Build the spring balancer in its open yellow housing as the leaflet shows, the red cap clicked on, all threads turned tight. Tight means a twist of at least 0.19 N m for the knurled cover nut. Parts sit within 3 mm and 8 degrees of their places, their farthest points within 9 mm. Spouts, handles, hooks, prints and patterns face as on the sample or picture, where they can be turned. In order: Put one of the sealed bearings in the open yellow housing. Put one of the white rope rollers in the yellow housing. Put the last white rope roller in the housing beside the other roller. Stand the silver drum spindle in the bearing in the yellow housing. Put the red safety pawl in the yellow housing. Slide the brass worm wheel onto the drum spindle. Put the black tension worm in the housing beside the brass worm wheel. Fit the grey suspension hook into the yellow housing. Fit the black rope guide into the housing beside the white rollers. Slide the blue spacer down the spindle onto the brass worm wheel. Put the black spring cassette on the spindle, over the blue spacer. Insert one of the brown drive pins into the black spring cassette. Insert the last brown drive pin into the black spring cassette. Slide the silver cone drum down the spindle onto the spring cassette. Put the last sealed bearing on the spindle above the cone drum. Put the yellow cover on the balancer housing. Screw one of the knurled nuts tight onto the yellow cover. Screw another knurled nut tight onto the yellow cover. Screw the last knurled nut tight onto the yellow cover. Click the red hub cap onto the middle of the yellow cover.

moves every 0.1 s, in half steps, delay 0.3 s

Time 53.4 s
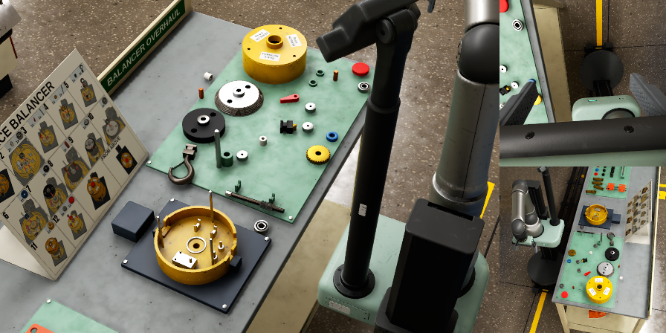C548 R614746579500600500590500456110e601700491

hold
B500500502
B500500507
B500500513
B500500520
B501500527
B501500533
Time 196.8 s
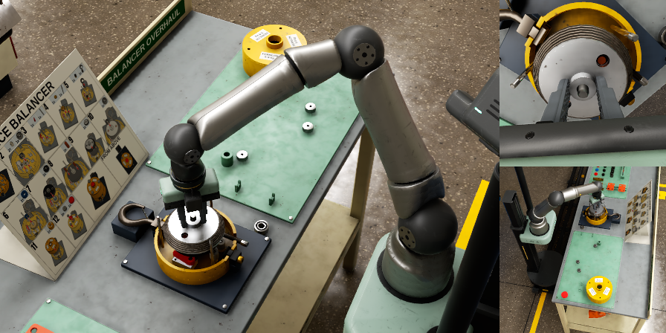C548 R470803482500600500596500527030e550718515

hold
R500508500
R500500500
hold
hold
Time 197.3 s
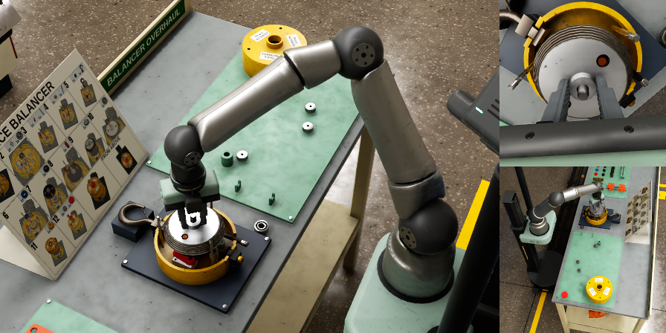C548 R470804482500600500596500527030e549718515

R500496500
hold
hold
hold
R500500500500500500518
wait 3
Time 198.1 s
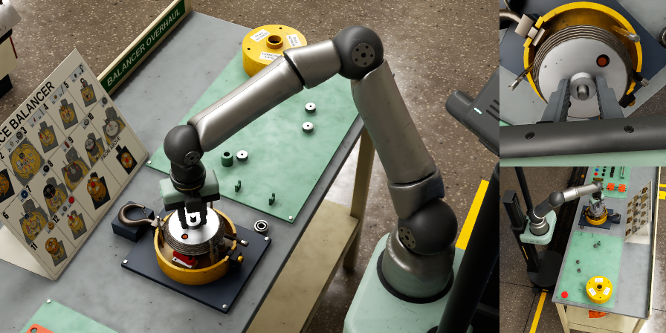C548 R470804482500600500596500527030e550718515

hold
R500488500
R502472501
R513454505500508500500
R526444512500516500500
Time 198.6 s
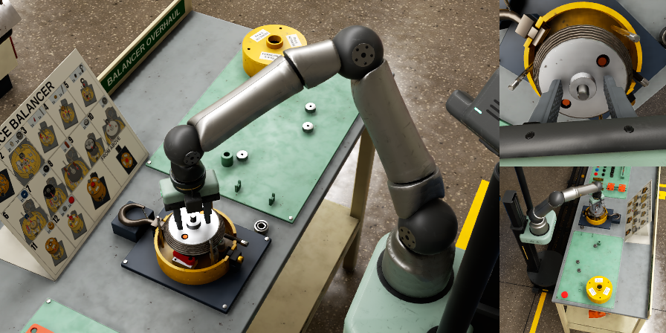C548 R470804482500600500596500527048e550718515

R545458522500526500500
R564486533500538500500
R579518538500548500500
R587544541500552500500
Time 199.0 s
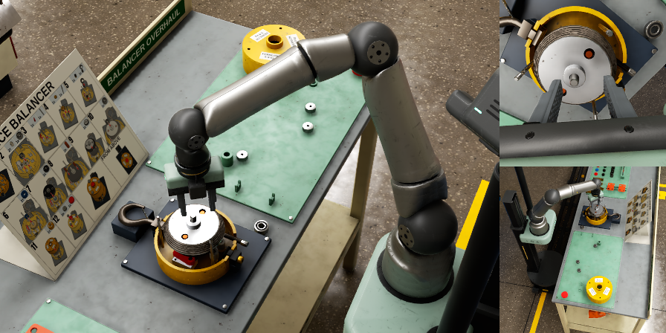C548 R474793484500600500598500519048e556714512

R585562541501552498500
R581570539501550498500
R567574532500540500500
R548574524500530500500
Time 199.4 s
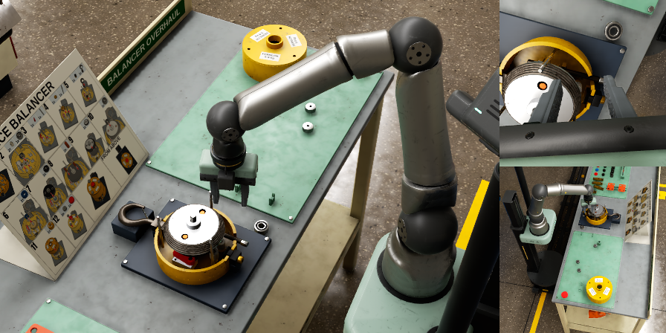C548 R491799493500600500598500482048e573705504

R528560515500518500500
R512542507
R504522502500502500500
hold
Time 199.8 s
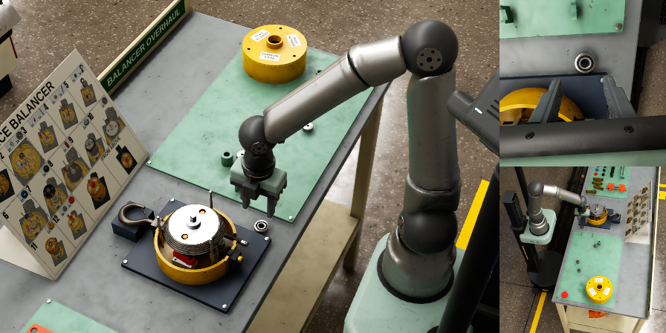C548 R505815499500600500589500455048e578703499

hold
hold
hold
R500514500
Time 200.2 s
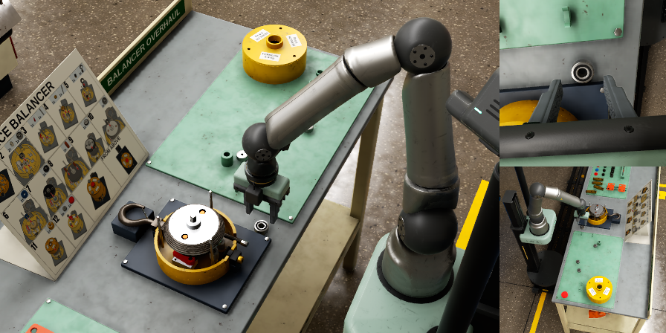C548 R506819499500600500589500454048e576704502

R500530500
R500540500
R500542500
R500534500
R500524500
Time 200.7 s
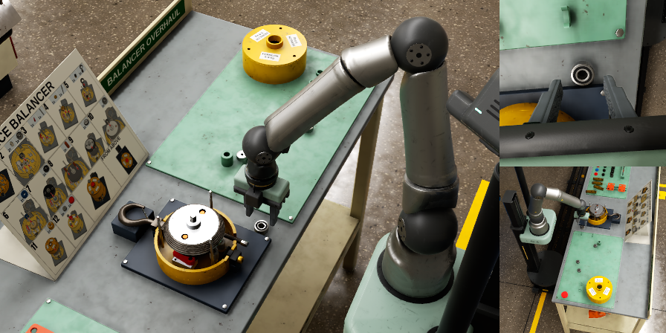C548 R505823499500600500589500454048e574705504

R501512498
R500504500
hold
hold
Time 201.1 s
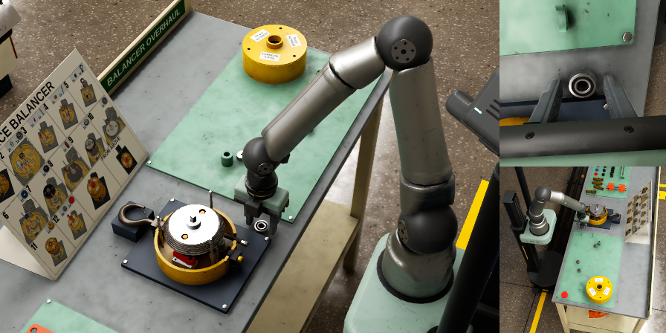C548 R506830499500600500589500454048e569708509

R500500500500500500460
R500500500500500500460
R500500500500500500464
hold
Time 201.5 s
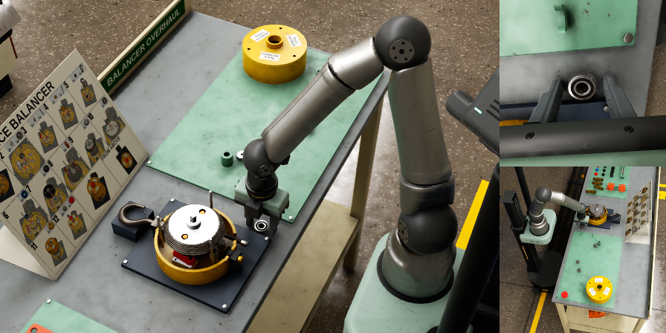C548 R506831499500600500589500454048e569708509

R500496500
R500484500
R498466499
R493440496
R487418495
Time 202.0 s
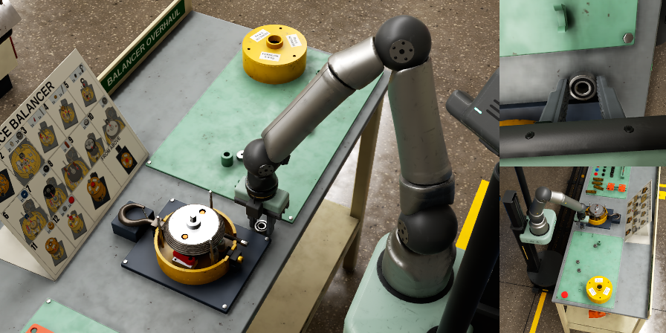C548 R506830499500600500589500454032e569708509

R476404489
R462402482
R443410471
R426422464
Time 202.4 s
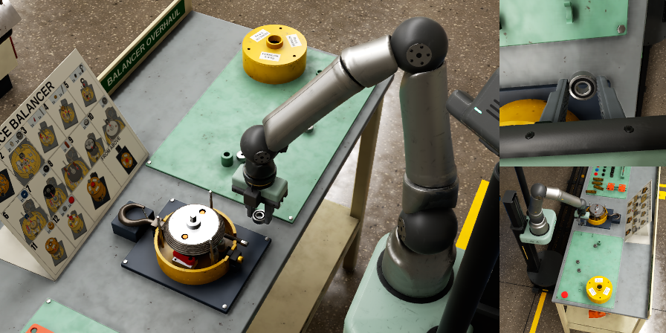C548 R504818499500600500589500454032e576704501

R415440459
R410456456
R414472458
R424484463
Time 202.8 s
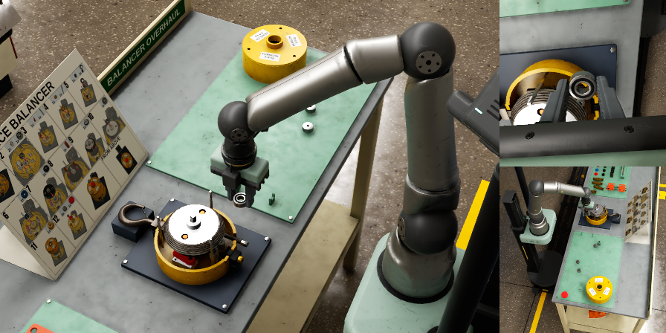C548 R492798493500600500589500454032e575703497

R448500474
R471510486
R489508494
hold
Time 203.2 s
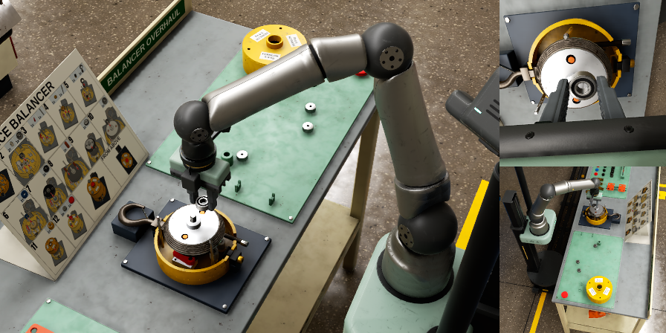C548 R474791484501600500589500454032e559709505

hold
hold
R499512502
R499520502
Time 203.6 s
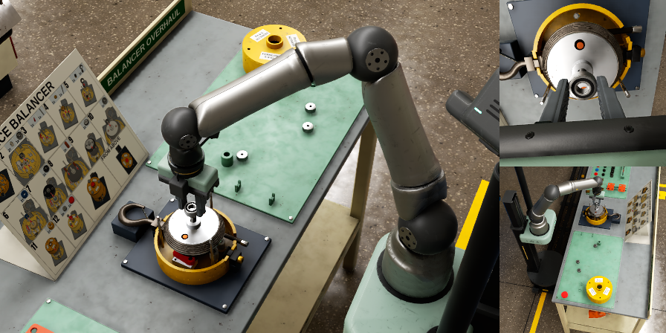C548 R470792482500600500589500454032e554711506

R499522502
R500518500
R500518500
R500516500
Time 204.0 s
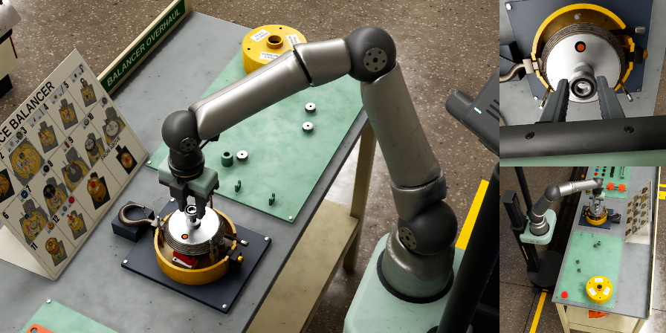C548 R470795482500600500589500454032e554712506

R502518501
R502524501
R500528500
R500530500
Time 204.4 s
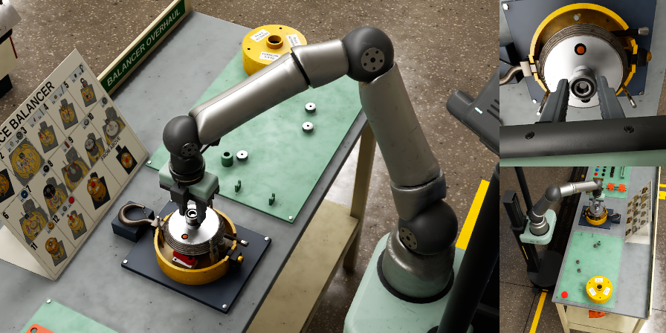C548 R470798482500600500589500454032e553713507

R502528501
hold
hold
R502512501
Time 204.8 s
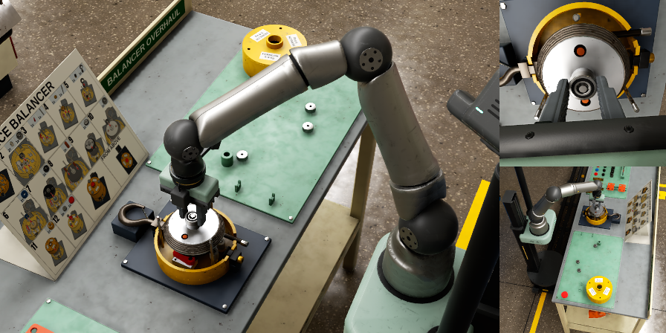C548 R470800482499600500589501454032e552713508

R502504501
R502500501
hold
hold
R502500501501500498529
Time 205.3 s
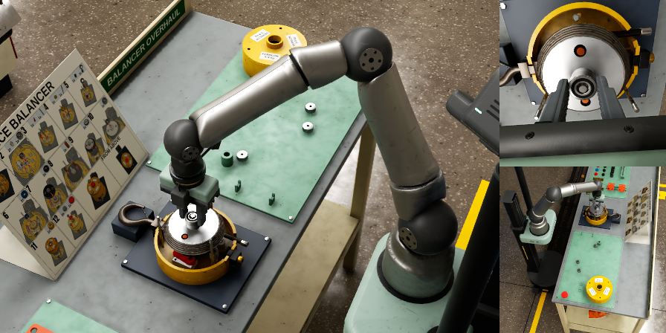C548 R470800482499600500589501454032e552713508

hold
hold
hold
R501494503
R503480511
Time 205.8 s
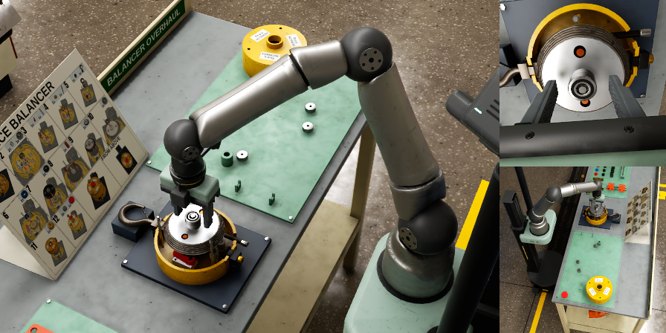C548 R470800483500600501589500454061e552713508

R510470535501498498500
R519470570504496497500
R525478596505496498500e541488509
R531488610505494498500e541492513
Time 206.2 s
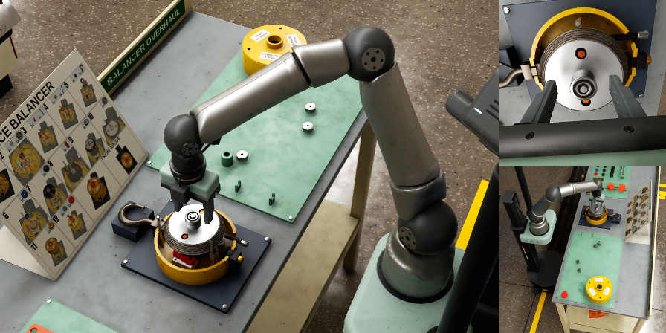C548 R471797484500600501589500454061e553713508

R533498616506494497500e537498520
R534504618506494497500e531502523
R533506616506494497500
R534506618506494497500
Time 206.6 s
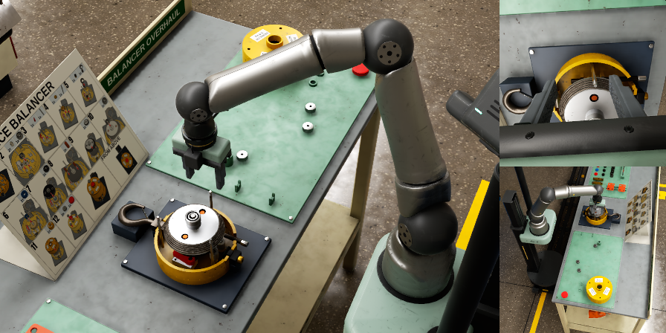C548 R477793506502600504591500458061e562710510

R534508618506496497500
R534508618506496497500
R532506617508494498500
R532508617508494498500
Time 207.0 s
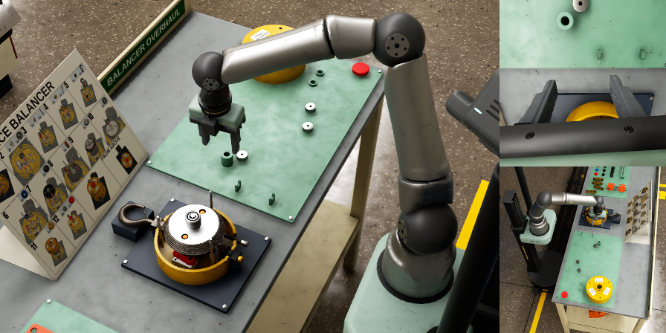C548 R484794532504600509592500462061e568712516

R533506616508494498500e513518530
R533506616505494498500e511520531
R533506616505494498500
R534508618508496498500
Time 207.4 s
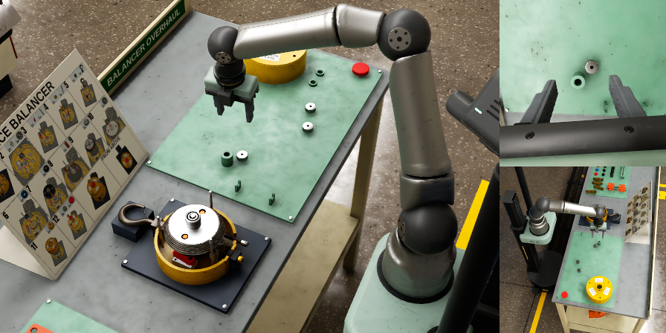C548 R492796558505599514594500466061e572715524

R534508618508496498500
R532506617508494498500
R532508617507494499500
R532508617507494499500
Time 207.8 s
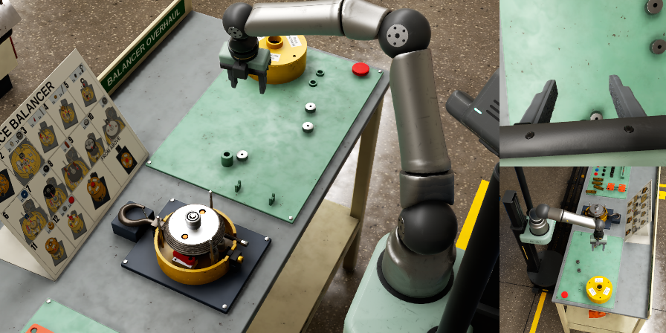C548 R499797584506598519595500469061e575721532

R532506617508494498500
R530506616508494498500e497558548
R530506612507494499500
R530508605507496499500
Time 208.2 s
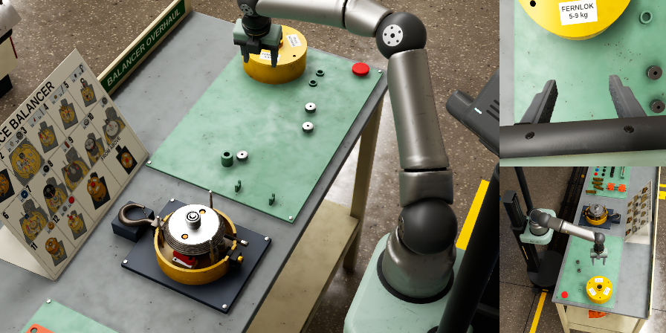C548 R507799610507597524596500474061e576730542

R521504582507496499500
R513502555
R506500531503498499500
R500500512
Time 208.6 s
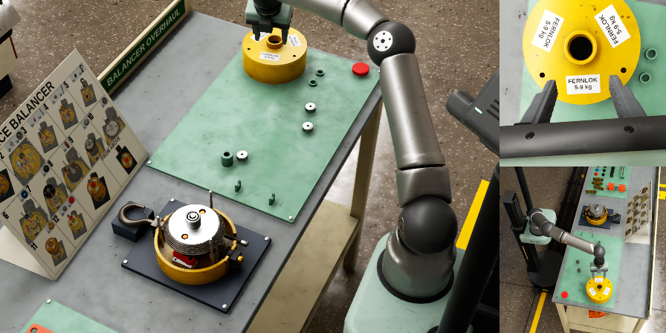C548 R514800634507596528597500477061e574743552

hold
hold
hold
R500500500
